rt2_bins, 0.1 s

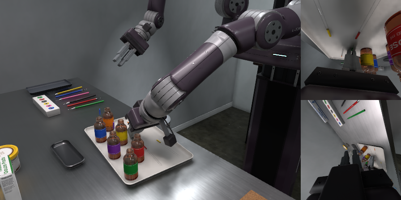R 495 -344 1026, 81 7 -59, -57 37 -73, 14. L 601 -115 875, 0 -66 -75, 99 -9 8, 3. Camera 961 411 1252, -58 -71 -40, -77 63 -1

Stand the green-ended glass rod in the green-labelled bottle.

0 128 128 128 128 128 128 218 128 130 133 129 117 119 255
